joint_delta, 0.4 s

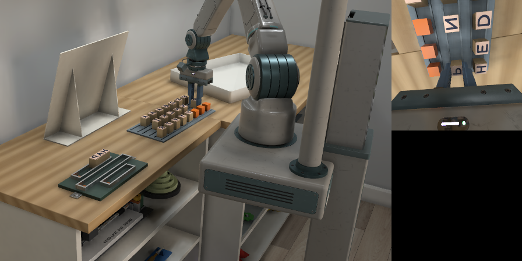R joints 60 48 14 99 -18 35 -114, 399 -405 833, -1 0 -100, 98 -20 -1, 21. Torso joints 543. Base. Camera -176 1294 1505, 29 -87 -40, -94 -34 5

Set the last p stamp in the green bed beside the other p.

R507465512508509527495492 B500500500
